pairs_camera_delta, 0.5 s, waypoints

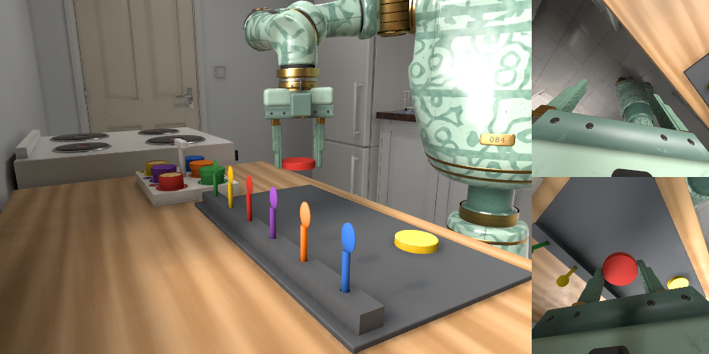R 56 -29 645, 3 97 23, 100 -4 4, 57. L 529 -41 325, 2 97 24, -85 -11 51, 110. Base. Camera 234, -2 -97 -24

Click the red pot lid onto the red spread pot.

R: position x=-169 y=-46 z=+86 rotation rx=+0.0 ry=-0.6 rz=+0.3 grip=-10 | L: position x=+0 y=+0 z=+0 rotation rx=+0.0 ry=+0.0 rz=-0.1 | base forward=+0 left=+0 turn_left=+0.0
